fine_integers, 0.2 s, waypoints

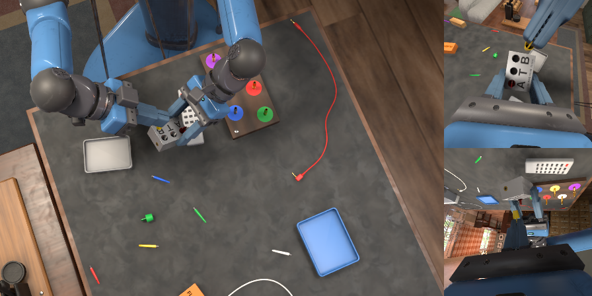R 388 127 228, -6 76 -65, -91 -31 -28, 0. L 384 151 143, 56 -58 -59, -76 -64 -8, 50. Base. Camera 668 289 1293, -22 -3 -98, -14 99 0
38798,12713,22774,-20050,12607,6509,44,38421,15098,14303,22954,-11226,12118,4974,0,0,0

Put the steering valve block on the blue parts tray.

39435,13853,21220,-20047,12481,6590,0,38337,14850,14447,22780,-11225,12322,3977,-3,8,0
